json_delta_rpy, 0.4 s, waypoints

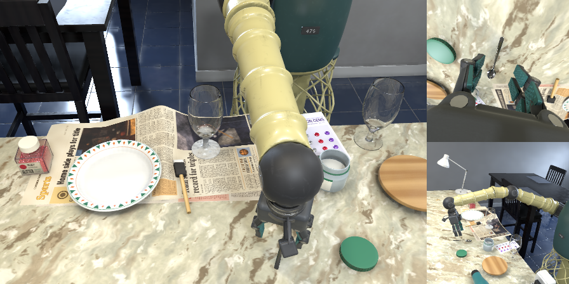R 977 -244 990, -28 12 -95, -39 -92 0, 61. Camera 1397 -400 1612, -73 5 -68, 6 100 1

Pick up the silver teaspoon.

{"arm": {"position": {"x": 1.5, "y": 2.8, "z": -1.7}}}
